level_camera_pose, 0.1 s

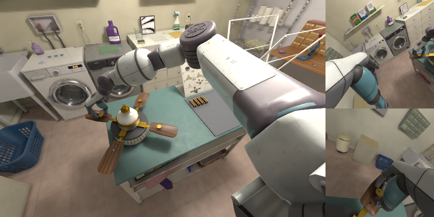R -381 565 498, 0 100 1, -100 0 -5, 27, tips 20 32 153, 34 79 154, 9 80 154. L -593 131 62, 0 100 0, 42 0 -91, 119, tips 21 14 152, 30 -130 154, 6 -130 154. Base. Head -25 46. Camera 689, 0 72 69, 100 0 0
R405641374500600501400500495027t500500500i500500500m500500500 L352533265500600500542500409119t500500500i500500500m500500500 B500500500 E500500

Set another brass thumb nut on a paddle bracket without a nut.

R405641375500600501405500468032t501500501i500506500m500504500 L352533266500600500542500409119
